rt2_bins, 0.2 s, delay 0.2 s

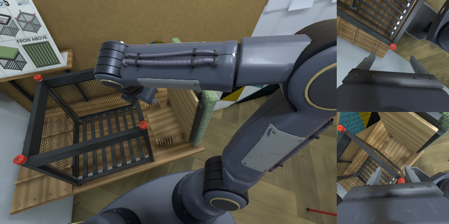R 383 -81 490, 37 -24 -90, -75 -65 -14, 66. L 362 346 506, 0 0 -100, -92 -38 0, 100. Base. Camera 39 -27 881, 53 -22 -82, -38 -92 0

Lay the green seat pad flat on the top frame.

0 138 134 135 102 111 164 102 128 128 128 128 128 128 23 128 128 128
